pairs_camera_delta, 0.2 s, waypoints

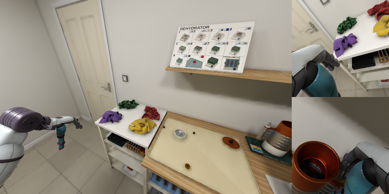R 971 224 572, 2 87 49, 49 -43 76, 30, tips 23 33 153, 33 84 155, 9 84 155. L -443 228 578, 0 88 47, -7 47 -88, 119, tips 21 14 152, 30 -130 154, 6 -130 154. Base. Camera 683, 0 -88 -47

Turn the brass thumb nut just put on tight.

R: position x=+6 y=+8 z=-16 rotation rx=+0.2 ry=+0.2 rz=+0.4 grip=+1 thumb thumb_x=-2 thumb_y=-1 thumb_z=+1 index index_x=+0 index_y=+0 index_z=+0 middle middle_x=+0 middle_y=+0 middle_z=+0 | L: position x=+1 y=-1 z=-1 rotation rx=+0.1 ry=+0.2 rz=+0.3 | base forward=+0 left=+0 turn_left=+0.0
